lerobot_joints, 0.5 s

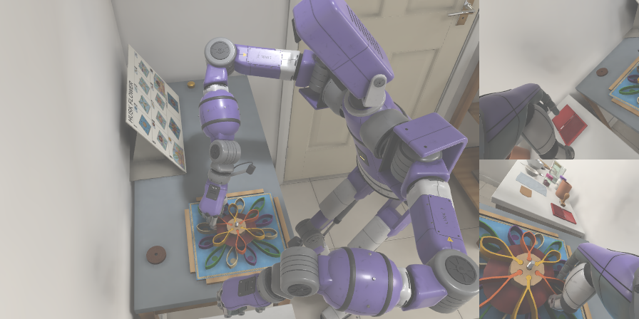R joints 129 38 -125 114 -130 35 -124, 495 -59 40, 0 -3 -100, 74 68 -2, 15, tips 15 25 125, 15 67 125, 6 45 63, -10 42 56. L joints 120 64 -79 94 91 -64 0, 578 283 221, 1 0 -100, -87 50 -1, 41, tips 15 -8 124, 15 -85 125, 6 -43 74, -10 -41 66. Torso joints 392. Base. Camera 742 635 1106, -29 -61 -74, -90 43 -1
{"right_j1.pos": 128.9, "right_j2.pos": 38.1, "right_j3.pos": -125.0, "right_j4.pos": 113.6, "right_j5.pos": -129.6, "right_j6.pos": 34.6, "right_j7.pos": -124.2, "right_grip.pos": 16, "right_thumb_x.pos": 14.8, "right_thumb_y.pos": 25.3, "right_thumb_z.pos": 124.5, "right_index_x.pos": 14.9, "right_index_y.pos": 66.7, "right_index_z.pos": 125.3, "right_middle_x.pos": 6.4, "right_middle_y.pos": 44.6, "right_middle_z.pos": 63.0, "right_ring_x.pos": -10.3, "right_ring_y.pos": 42.4, "right_ring_z.pos": 56.0, "left_j1.pos": 119.6, "left_j2.pos": 64.5, "left_j3.pos": -79.4, "left_j4.pos": 94.0, "left_j5.pos": 90.8, "left_j6.pos": -63.6, "left_j7.pos": -0.5, "left_grip.pos": 42, "left_thumb_x.pos": 14.9, "left_thumb_y.pos": -8.5, "left_thumb_z.pos": 124.2, "left_index_x.pos": 14.8, "left_index_y.pos": -84.8, "left_index_z.pos": 125.5, "left_middle_x.pos": 6.1, "left_middle_y.pos": -43.4, "left_middle_z.pos": 74.4, "left_ring_x.pos": -9.7, "left_ring_y.pos": -40.6, "left_ring_z.pos": 65.6, "t1.pos": 392.4, "forward.pos": 0.0, "left.pos": 0.0, "turn_left.pos": 0.0}

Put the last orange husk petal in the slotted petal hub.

{"right_j1.pos": 128.9, "right_j2.pos": 38.1, "right_j3.pos": -125.0, "right_j4.pos": 113.5, "right_j5.pos": -129.6, "right_j6.pos": 34.6, "right_j7.pos": -124.2, "right_grip.pos": 23, "right_thumb_x.pos": 14.8, "right_thumb_y.pos": 20.6, "right_thumb_z.pos": 124.6, "right_index_x.pos": 15.0, "right_index_y.pos": 71.3, "right_index_z.pos": 125.3, "right_middle_x.pos": 6.5, "right_middle_y.pos": 44.1, "right_middle_z.pos": 67.0, "right_ring_x.pos": -10.4, "right_ring_y.pos": 41.7, "right_ring_z.pos": 59.7, "left_j1.pos": 119.6, "left_j2.pos": 64.5, "left_j3.pos": -79.4, "left_j4.pos": 94.0, "left_j5.pos": 90.8, "left_j6.pos": -63.6, "left_j7.pos": -0.5, "left_grip.pos": 42, "left_thumb_x.pos": 14.9, "left_thumb_y.pos": -8.6, "left_thumb_z.pos": 124.2, "left_index_x.pos": 14.8, "left_index_y.pos": -84.6, "left_index_z.pos": 125.5, "left_middle_x.pos": 6.1, "left_middle_y.pos": -43.4, "left_middle_z.pos": 74.5, "left_ring_x.pos": -9.6, "left_ring_y.pos": -40.5, "left_ring_z.pos": 65.5, "t1.pos": 392.4, "forward.pos": 0.0, "left.pos": 0.0, "turn_left.pos": 0.0}
